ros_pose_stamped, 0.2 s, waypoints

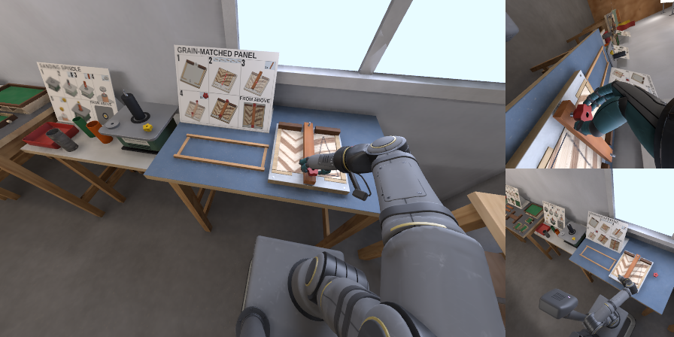R 352 44 942, 38 -6 -92, 17 99 0, 30, tips 14 17 105, 20 60 106, 5 60 105. Base. Camera 11 172 1371, 59 11 -80, 18 -98 0
pose: {position: {x: 0.3520, y: 0.0442, z: 0.9421}, orientation: {x: 0.084, y: 0.976, z: -0.016, w: 0.198}}
gripper: {position: 0.0300}
thumb: {thumb_x: 0.0137, thumb_y: 0.0172, thumb_z: 0.1045}
index: {index_x: 0.0202, index_y: 0.0596, index_z: 0.1056}
middle: {middle_x: 0.0055, middle_y: 0.0600, middle_z: 0.1052}
base: {forward: 0.0000, left: 0.0000, turn_left: 0.000}

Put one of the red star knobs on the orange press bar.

pose: {position: {x: 0.3513, y: 0.0438, z: 0.9342}, orientation: {x: 0.087, y: 0.976, z: -0.016, w: 0.198}}
gripper: {position: 0.0161}
thumb: {thumb_x: 0.0156, thumb_y: 0.0382, thumb_z: 0.0985}
index: {index_x: 0.0188, index_y: 0.0494, index_z: 0.1032}
middle: {middle_x: 0.0050, middle_y: 0.0498, middle_z: 0.1022}
base: {forward: -0.0002, left: -0.0008, turn_left: 0.000}
